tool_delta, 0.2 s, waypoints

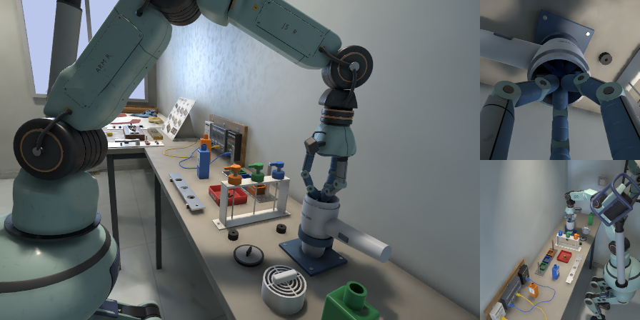R 194 198 477, 0 100 0, -29 0 96, 4, tips 0 -10 145, 8 5 146, -8 5 145. Base. Camera 351, 2 28 96, 100 -8 0

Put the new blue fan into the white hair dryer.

R500500498500500500520t500519487i474484478m526485478 B500500500
